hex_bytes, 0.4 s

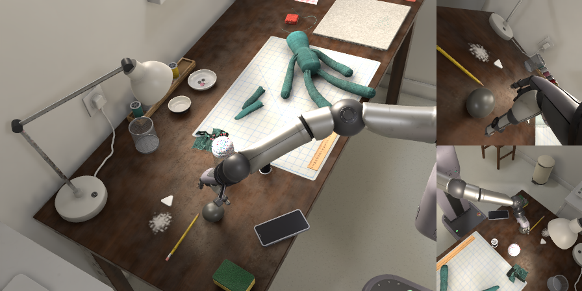R -157 1085 774, 0 100 -1, -78 1 63, 61, tips 13 -11 103, 13 89 104, 5 36 62, -8 34 55. Camera 1155, -10 75 66, 99 13 0

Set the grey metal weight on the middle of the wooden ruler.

88E7DA8017F17EB7A33FE800800800800800800800800800800800800
